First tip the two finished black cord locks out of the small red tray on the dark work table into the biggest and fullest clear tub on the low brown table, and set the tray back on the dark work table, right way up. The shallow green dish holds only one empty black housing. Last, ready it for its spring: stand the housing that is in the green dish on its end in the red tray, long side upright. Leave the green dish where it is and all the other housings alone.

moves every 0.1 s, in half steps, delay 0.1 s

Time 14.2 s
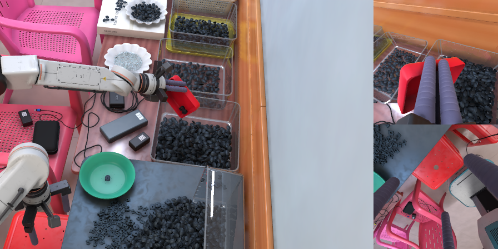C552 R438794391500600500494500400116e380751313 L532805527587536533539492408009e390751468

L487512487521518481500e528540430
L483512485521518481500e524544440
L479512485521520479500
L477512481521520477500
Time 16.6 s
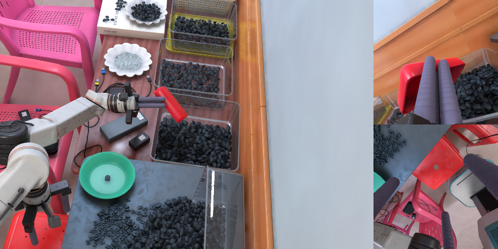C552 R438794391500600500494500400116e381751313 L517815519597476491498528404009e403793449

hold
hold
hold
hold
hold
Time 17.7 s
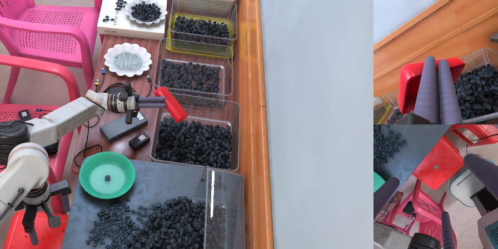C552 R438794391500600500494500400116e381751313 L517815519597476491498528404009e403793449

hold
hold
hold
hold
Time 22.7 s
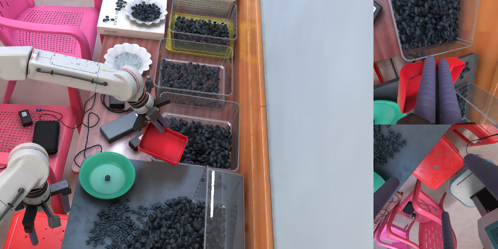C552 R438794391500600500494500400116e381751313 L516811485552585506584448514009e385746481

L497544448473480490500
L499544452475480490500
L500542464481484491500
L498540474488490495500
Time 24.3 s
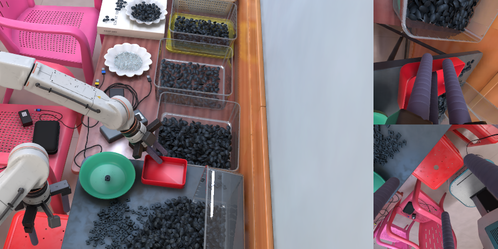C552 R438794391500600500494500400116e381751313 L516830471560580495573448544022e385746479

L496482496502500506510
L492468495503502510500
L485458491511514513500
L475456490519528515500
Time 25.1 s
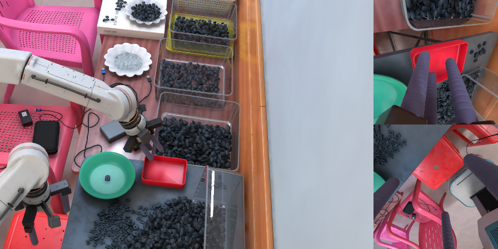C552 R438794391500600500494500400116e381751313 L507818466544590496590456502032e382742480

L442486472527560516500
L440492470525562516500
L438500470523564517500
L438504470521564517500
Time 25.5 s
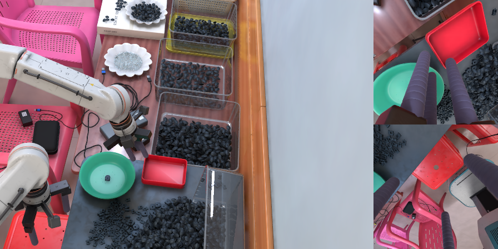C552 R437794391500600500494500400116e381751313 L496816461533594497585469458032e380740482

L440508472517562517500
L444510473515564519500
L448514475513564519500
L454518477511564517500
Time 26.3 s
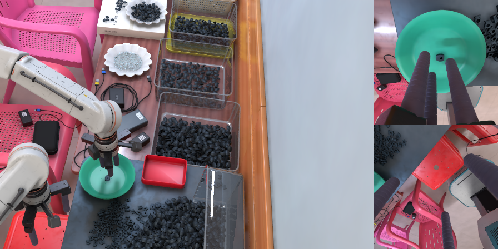C552 R438794391500600500494500400116e381751313 L475823451506600499511499401032e381744486

L496508496500522506500
L498500498498506502500
hold
hold
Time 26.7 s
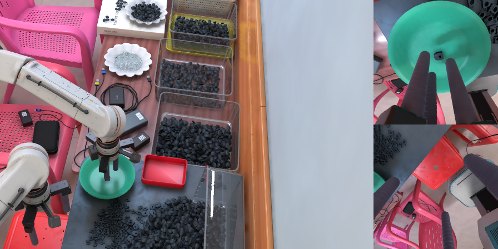C552 R438794391500600500494500400116e381751313 L474825451500600499491499400032e383747486

L498498498
hold
hold
hold
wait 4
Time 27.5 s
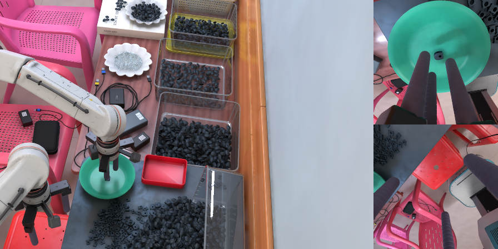C552 R438794391500600500494500400116e381751313 L474825451500600499491499400032e383747486

hold
hold
hold
hold
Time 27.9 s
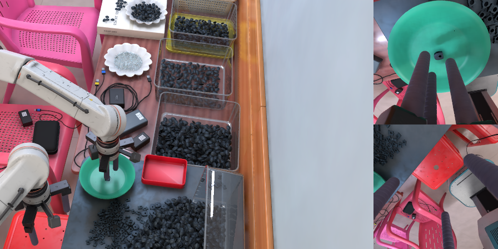C552 R438794391500600500494500400116e381751313 L474825451500600499491499400032e383747486

hold
hold
hold
hold
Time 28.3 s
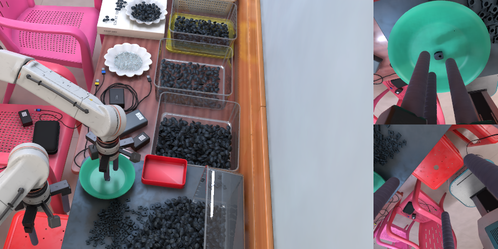C552 R438794391500600500494500400116e381751313 L474825451500600499491499400032e383747486

hold
hold
hold
hold
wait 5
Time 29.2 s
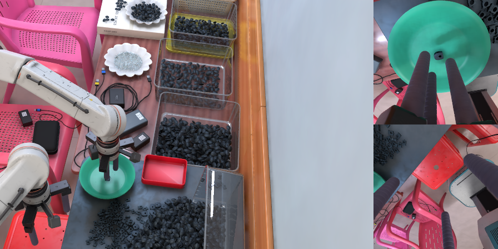C552 R438794391500600500494500400116e381751313 L474825451500600499491499400032e383747486

hold
hold
hold
hold
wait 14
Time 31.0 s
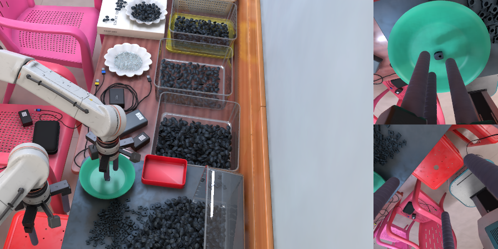C552 R438794391500600500494500400116e381751313 L474825451500600499491499400032e383747486

hold
hold
hold
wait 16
L498504492502500500495
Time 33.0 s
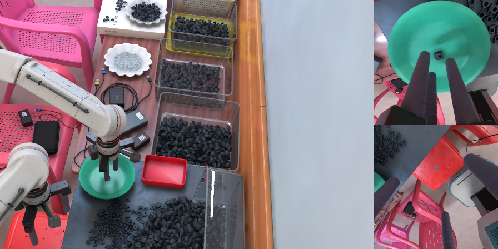C552 R438794391500600500494500400116e381751313 L474825451500600499491499400032e383747486

L497512486502498500500
L495520482500496498500
L495524482e506514504
L497522488
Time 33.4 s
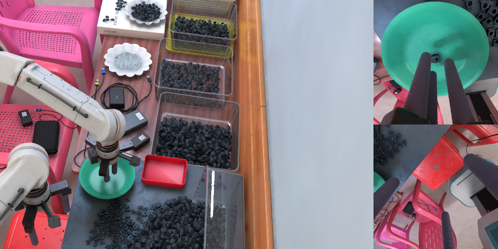C552 R438794391500600500494500400116e381751313 L473829448500600499493499400027e384748486

L498518496
L498512498
L498506498
L498504500
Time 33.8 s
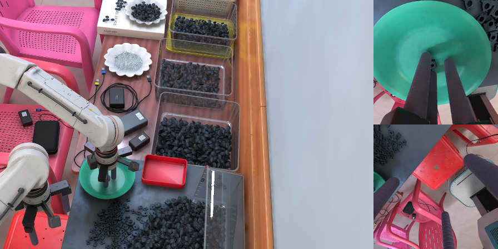C552 R437794391500600500494500400116e380751313 L473833447500600499493499400027e385749486

L498502500
hold
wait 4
L498500498500500500492
hold
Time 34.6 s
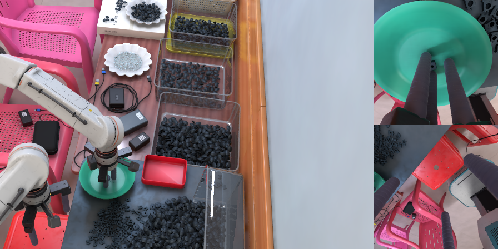C552 R437794391500600500494500400116e380751313 L473833447500600499493499400027e385749486

hold
hold
hold
hold
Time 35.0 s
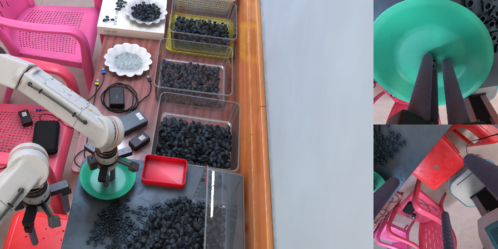C552 R437794391500600500494500400116e380751313 L473833447500600499493499400020e385749486

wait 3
L498496500
L498490500
L498478498
L498472498
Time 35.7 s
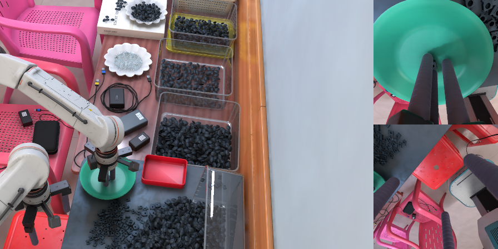C552 R438794391500600500494500400116e380751313 L473832447500600499493499400020e384749486

L498480498
hold
hold
hold
hold
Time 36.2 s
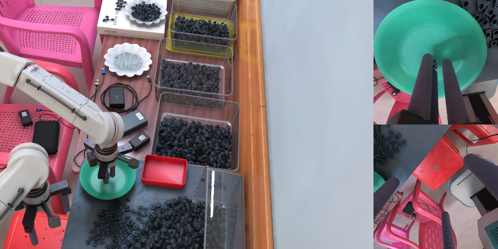C552 R438794391500600500494500400116e380751313 L473829447500600499493499400020e384748486

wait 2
L500492498496498500500
L502486498490496501500
L504478498482492501500
L508470498474490500500
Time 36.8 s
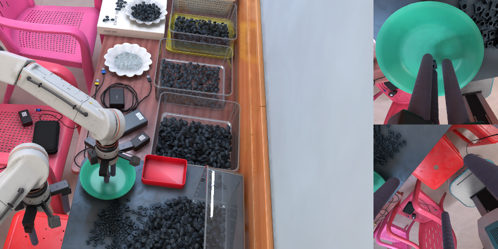C552 R438794391500600500494500400116e380751313 L474827447500600494495494400020e384748487

L516468497470488500500
L522470499468486500500
L532474496466486498500
L540478498466488498500
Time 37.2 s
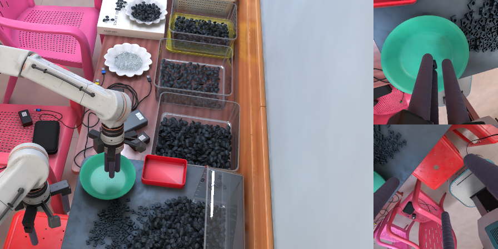C552 R438794391500600500494500400116e380751313 L478821447502596471505471404020e383752493

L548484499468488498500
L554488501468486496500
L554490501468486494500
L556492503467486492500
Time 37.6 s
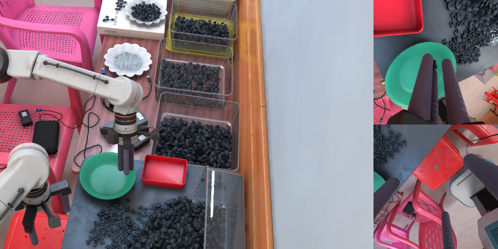C552 R438794391500600500494500400116e380751313 L490818447507585449513448416020e387761495

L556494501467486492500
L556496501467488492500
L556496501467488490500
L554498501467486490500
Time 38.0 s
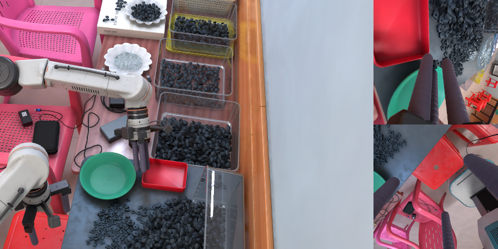C552 R438794391500600500494500400116e380751313 L504817448519567428517426435020e393775493

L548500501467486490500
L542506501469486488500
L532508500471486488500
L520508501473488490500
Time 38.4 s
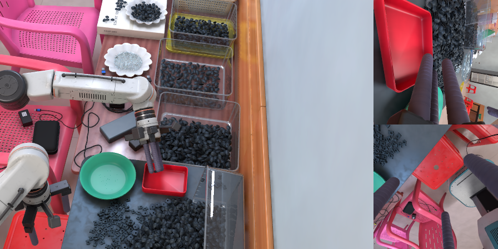C552 R438794391500600500494500400116e380751313 L513818448530550418516413453020e396784491

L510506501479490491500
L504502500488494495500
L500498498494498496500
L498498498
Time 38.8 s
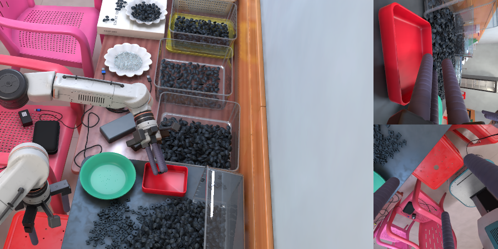C552 R438794391500600500494500400116e380751313 L516819449537536414514407466020e394789497

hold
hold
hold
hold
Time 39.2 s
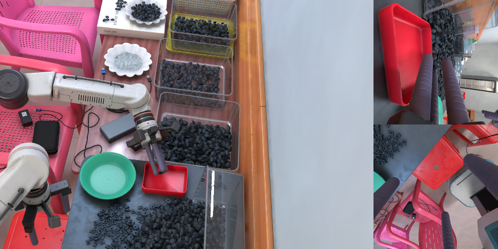C552 R438794391500600500494500400116e380751313 L516819449537536414514407467020e394789497

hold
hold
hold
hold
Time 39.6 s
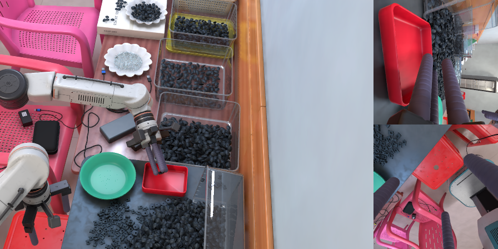C552 R438794391500600500494500400116e380751313 L516819449537536414514407467020e394789497

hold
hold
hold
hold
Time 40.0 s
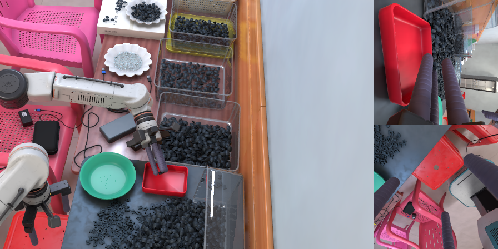C552 R438794391500600500494500400116e380751313 L516819449537536414514407467020e394789497

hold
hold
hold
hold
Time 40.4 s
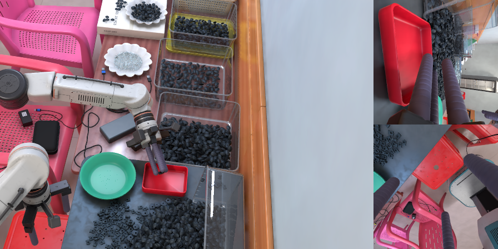C552 R438794391500600500494500400116e380751313 L516819449537536414514407467020e394789497

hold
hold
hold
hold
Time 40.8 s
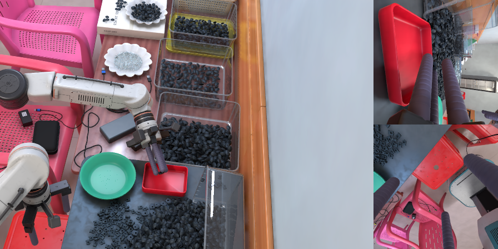C552 R438794391500600500494500400116e380751313 L516819449537536414514407467020e394789497

hold
hold
L502498494500492500500
L503498488502484502500
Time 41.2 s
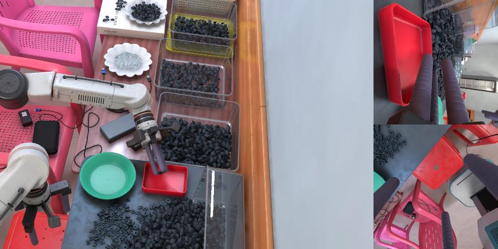C552 R438794391500600500494500400116e380751313 L516819449538536415514407467020e394789497

L505498484502478502500
L507498482504472502500
L509500479504468502500
L511498479504466502500
